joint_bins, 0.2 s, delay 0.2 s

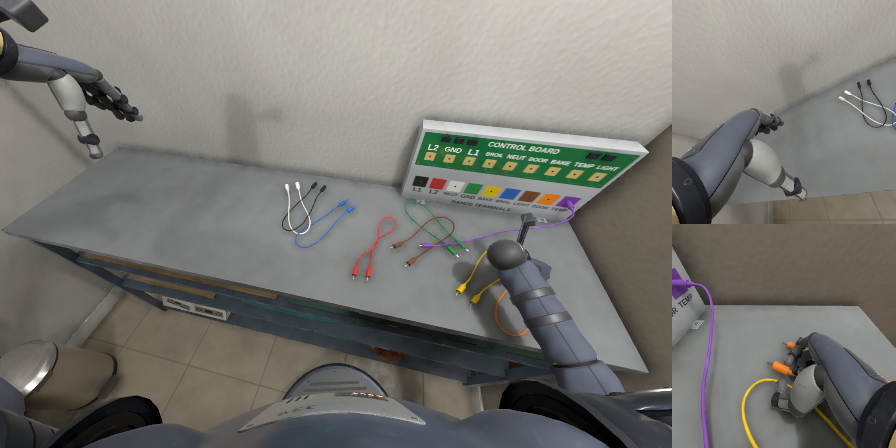R joints -6 38 0 105 -11 -97 137, 423 -549 -1, 49 -30 -82, -53 -85 0, 11, tips 17 28 106, 17 66 108, 6 44 74, -10 40 66, -21 39 60. L joints 74 63 -32 107 72 -104 30, 507 367 388, 0 0 -100, -100 0 0, 96, tips 15 12 123, 21 -106 124, 4 -106 125, -13 -107 122, -28 -104 102. Torso joints 751. Base. Head -2 52. Camera 125 -2 596, 62 -2 -79, -3 -100 0

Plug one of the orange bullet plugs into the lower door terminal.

128 128 128 128 128 128 128 10 128 129 128 129 126 128 128 128 128 128 128 128 128 128 128 128 128 128 128 128 128 128 255 128 128 128 128 128 128 128 128 128 128 128 128 128 128 128 128 128 128 128 128 128
